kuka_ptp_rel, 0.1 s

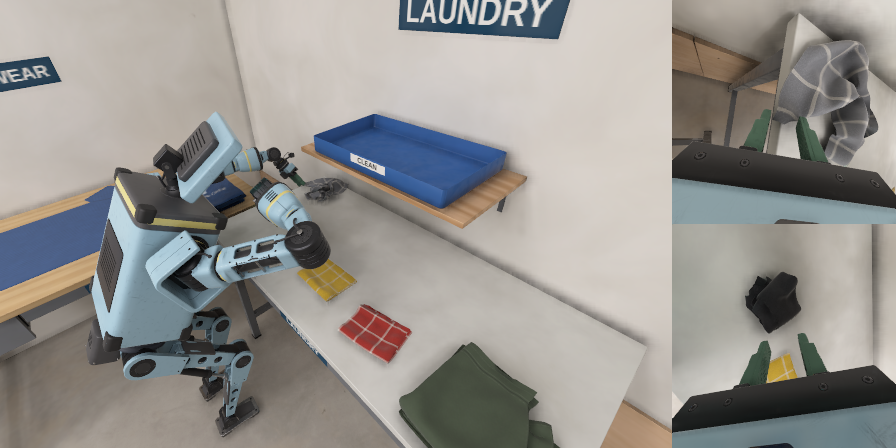R joints 143 46 -91 133 -99 84 0, 457 -146 150, 47 8 -88, 88 -3 47, 39. L joints 112 33 -75 42 102 -60 7, 766 304 13, 43 -43 -79, -2 -88 47, 36. Torso joints 324. Base. Camera -6 -1035 860, 48 65 -59, 78 -62 -6

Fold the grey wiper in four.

L: PTP_REL {A1 0.17, A2 0.01, A3 0.08, A4 -0.11, A5 -0.03, A6 -0.23, A7 -0.06}
L: GRIP(29.3)
